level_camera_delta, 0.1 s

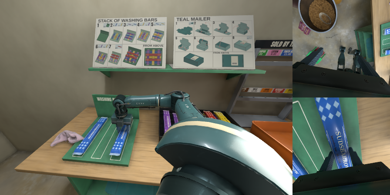R -139 452 449, -1 100 0, 100 1 -9, 47. L -453 146 -53, 0 100 0, 57 0 82, 110. Base. Head -55 26. Camera 506, 0 44 90, 100 0 0

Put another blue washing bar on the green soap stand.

R500513498500499500490 L500500500
